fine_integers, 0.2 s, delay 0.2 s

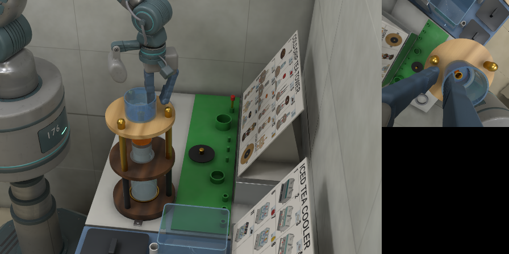R 527 -29 351, 0 -1 -100, -80 -60 1, 15. Base. Camera 1070 -1076 1213, -30 72 -63, 92 40 2
52684,-2912,35145,28042,-13923,128,1500,0,0,0

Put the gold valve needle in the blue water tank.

52585,-2750,38502,28100,-13793,129,1500,3,7,0
